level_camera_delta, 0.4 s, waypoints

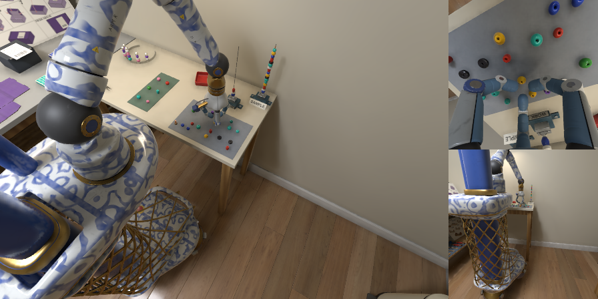R 3 668 579, 0 100 0, -15 0 99, 19, tips 0 -18 132, 15 9 132, -16 9 132. Base. Camera 1479, 5 84 54, 100 -6 0

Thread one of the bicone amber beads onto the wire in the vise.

R502529497500500500501i500500500m501499500 B500500500
